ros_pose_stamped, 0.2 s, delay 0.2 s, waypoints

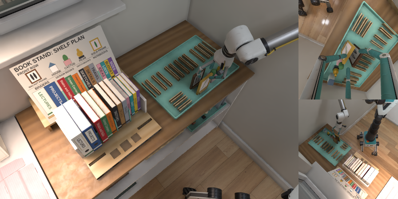R 279 -583 150, 17 -14 -98, 75 -62 22, 57, tips 0 -12 200, 40 24 199, -41 23 199. Base. Camera 456 120 1007, 9 -51 -85, -99 -17 0
pose: {position: {x: 0.2793, y: -0.5830, z: 0.1502}, orientation: {x: 0.899, y: 0.423, z: 0.046, w: 0.100}}
gripper: {position: 0.0572}
thumb: {thumb_x: 0.0000, thumb_y: -0.0118, thumb_z: 0.2001}
index: {index_x: 0.0401, index_y: 0.0236, index_z: 0.1991}
middle: {middle_x: -0.0406, middle_y: 0.0231, middle_z: 0.1995}
base: {forward: 0.0000, left: 0.0000, turn_left: 0.000}

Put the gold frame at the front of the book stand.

gripper: {position: 0.0565}
thumb: {thumb_x: 0.0000, thumb_y: -0.0091, thumb_z: 0.1997}
index: {index_x: 0.0403, index_y: 0.0239, index_z: 0.1991}
middle: {middle_x: -0.0411, middle_y: 0.0230, middle_z: 0.1995}
base: {forward: 0.0000, left: 0.0003, turn_left: 0.000}
